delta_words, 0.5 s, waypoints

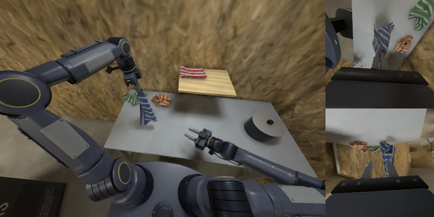R 160 624 298, -72 35 60, -64 1 -77, 39. L -136 407 451, 16 99 1, -3 -1 100, 2. Base. Head 8 52. Camera 790, 0 79 61, 100 0 0

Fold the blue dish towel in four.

R left 2 down 3 near 1 tipleft 1 L right 48 up 56 near 20 tipnear 1 tipleft 7 close 2 B500500500 E499500
